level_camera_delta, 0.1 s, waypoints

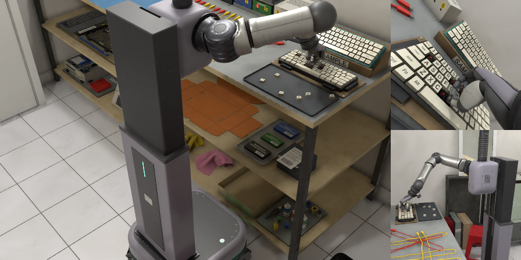R 411 944 1562, 0 100 0, 76 0 65, 0, tips 15 31 91, 16 47 91, 5 36 63, -8 34 56. Base. Camera 976, -3 62 78, 100 4 0

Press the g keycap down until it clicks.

R500514500500501501500t500500499i500500500m501500500r500500500 B500500500
